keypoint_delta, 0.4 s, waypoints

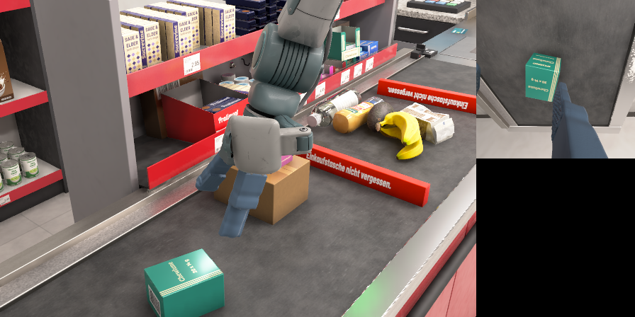R -15 439 621, -30 94 -14, 42 0 -91, 90. Camera 580, 0 47 88, 100 1 0

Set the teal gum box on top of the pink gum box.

R477535477495500488513499497
